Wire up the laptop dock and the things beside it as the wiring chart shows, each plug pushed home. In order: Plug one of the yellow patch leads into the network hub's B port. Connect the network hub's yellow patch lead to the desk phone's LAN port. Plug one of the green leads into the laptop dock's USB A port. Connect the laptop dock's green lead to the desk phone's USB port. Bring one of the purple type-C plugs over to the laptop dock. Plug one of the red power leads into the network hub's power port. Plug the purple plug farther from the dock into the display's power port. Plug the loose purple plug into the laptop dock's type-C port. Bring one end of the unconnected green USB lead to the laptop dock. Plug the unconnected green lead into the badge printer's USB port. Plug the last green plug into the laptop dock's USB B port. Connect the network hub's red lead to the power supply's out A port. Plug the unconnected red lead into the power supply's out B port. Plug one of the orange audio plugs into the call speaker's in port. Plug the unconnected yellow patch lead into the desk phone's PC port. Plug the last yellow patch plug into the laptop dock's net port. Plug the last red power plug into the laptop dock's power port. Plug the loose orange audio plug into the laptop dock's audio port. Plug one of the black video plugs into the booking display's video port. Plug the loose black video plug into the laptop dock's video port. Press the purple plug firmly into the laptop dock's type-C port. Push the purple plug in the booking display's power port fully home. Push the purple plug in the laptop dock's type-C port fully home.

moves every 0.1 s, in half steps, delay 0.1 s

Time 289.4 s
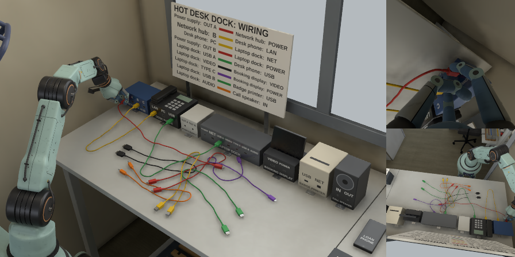C535 R404783706530588536551453572018t500528602i511500646m488499646e373705601

R499502498
hold
R500500500
hold
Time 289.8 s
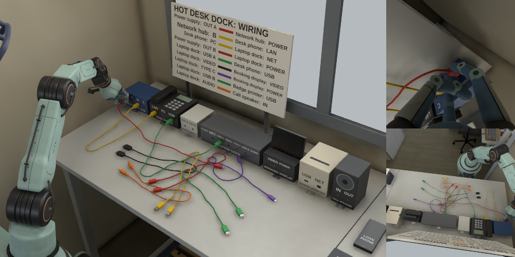C535 R404783706530588536550453572018t500529602i511501647m488500646e373704600

hold
Ri507504500m493504500
Ri511507499m488507499
Ri511506499
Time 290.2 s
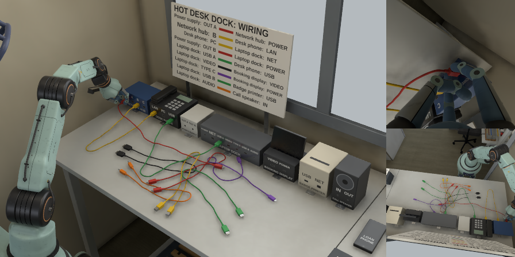C535 R404783706530588536551453572021t500528602i513502646m486501646e373704600

Ri509505500m491505500
Ri500502501m501503501
Ri496501501m505502501
Ri494501501m506501501
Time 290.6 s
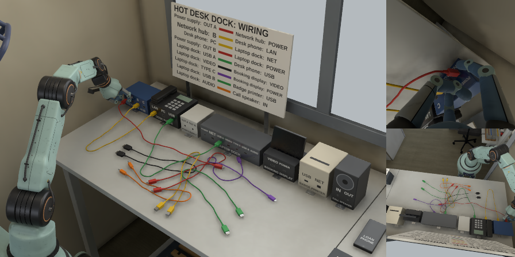C535 R404783706530588536551453572034t500529602i522508646m478508646e373704600

Rm504501500
hold
hold
R495500496494504506500
